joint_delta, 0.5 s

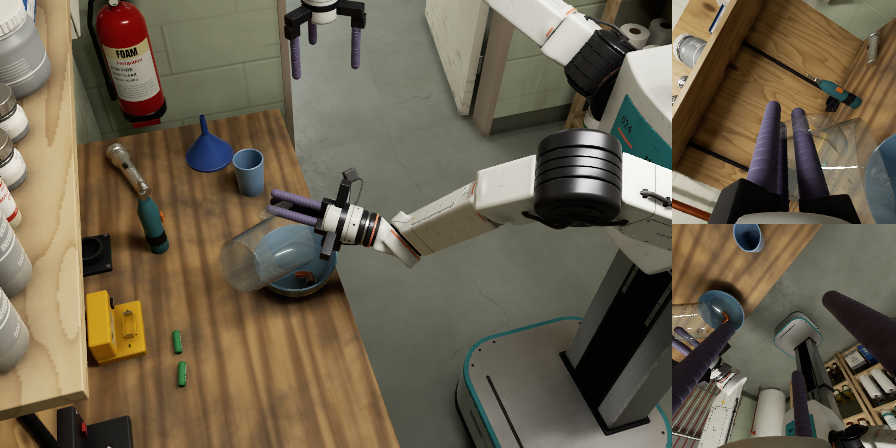R joints 122 59 83 87 48 144 152, 593 -393 356, 0 0 -100, 0 -100 0, 116. L joints 122 -11 31 96 -31 83 -91, 744 -163 235, 86 -49 16, -21 -62 -75, 18. Torso joints 785. Camera 861 642 1117, -18 -63 -76, -96 28 0

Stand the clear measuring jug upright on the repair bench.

L501500500501500501499482
